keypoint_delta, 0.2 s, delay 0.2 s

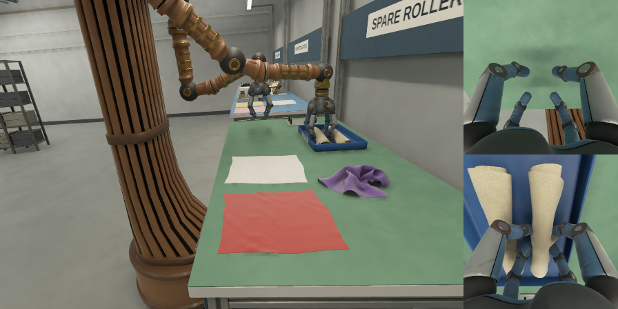R 403 336 1123, 0 100 0, -67 0 75, 47, tips 0 -34 179, 35 7 179, 4 33 178, -32 -5 178. L 145 263 1365, 0 100 0, 66 0 -75, 70, tips 0 45 179, 44 0 179, 0 -45 179, -44 0 179. Base. Camera 1186, -2 34 94, 100 7 0

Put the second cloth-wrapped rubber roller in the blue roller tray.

R499504500490499511510499489t500513495i479494492m496483493r517505493 L500500500503500497497500504t500500500i500500500m500501500r501500500 B500500500
